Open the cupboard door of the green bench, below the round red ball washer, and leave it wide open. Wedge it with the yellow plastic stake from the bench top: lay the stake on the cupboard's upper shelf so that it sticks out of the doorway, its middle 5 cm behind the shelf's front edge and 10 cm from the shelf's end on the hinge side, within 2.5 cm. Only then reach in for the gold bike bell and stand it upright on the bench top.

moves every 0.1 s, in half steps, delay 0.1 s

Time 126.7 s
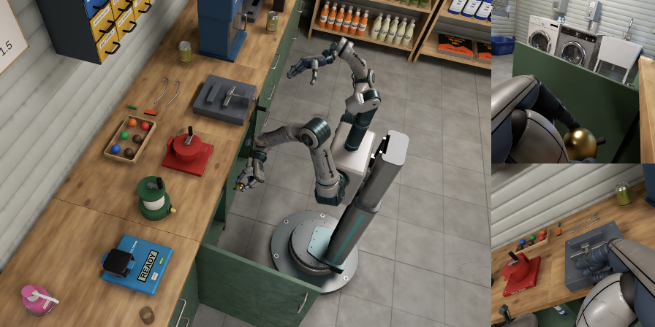C554 R578788574457547423418516555093t515490622i521603619m504605623r487605619l472602598e670828625 L520857478432557454453514587017t516484622i516436622m507468570r492471564l483469557e582773484

R500456500e500456500 L501456498e500458500
R500462500e503460500 L500460500e499460502
R501466498e504466498 L500466500e495464504
R500472500e503470500 L500472500e492468504
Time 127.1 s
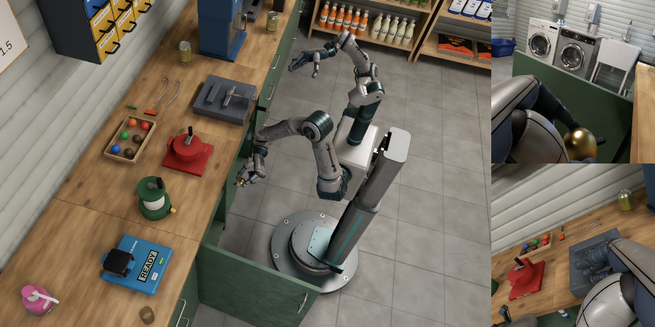C554 R578779574457547423418516555093t515490622i521603619m504605623r487605619l472602598e670819625 L520848478432557454453514587017t516484622i516436622m507468570r492471564l483469557e582763484

R499480502e503478500 L500480500e495476504
R499486502e500486500 L500486500e499486502
Le500494500
Lt501475493
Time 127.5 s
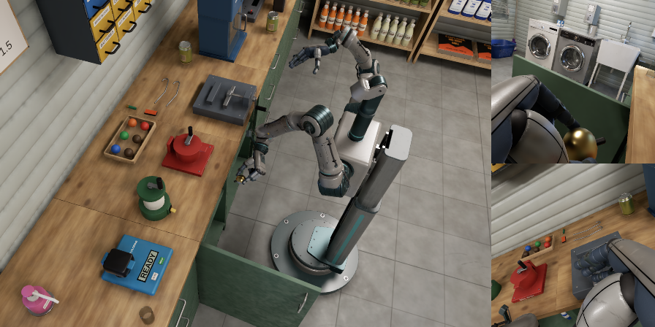C554 R578774574457547423418516555093t515490622i521603619m504605623r487605619l472602598e671814625 L520844478432557454454514587017t516484622i516436622m507468570r492471564l483469557e580758484

hold
hold
L477492488504502495500
L449488475510504490500
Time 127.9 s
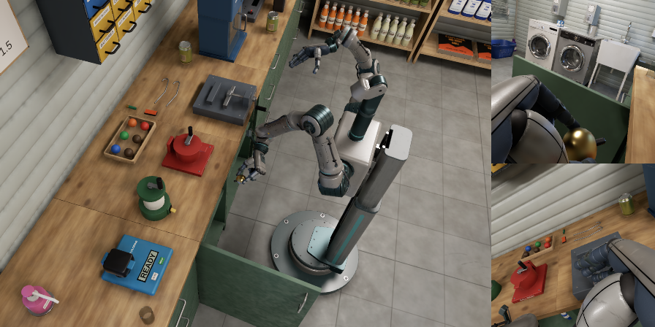C554 R578774574457547423418516555093t515490622i521603619m504605623r487605619l472602598e671814625 L520844478432557454453514587017t515484622i516436622m507468570r492471564l483469557e580758484

L429490466513504489500
L418490460514504491500
L413492460514502491500
L412494458511502491500
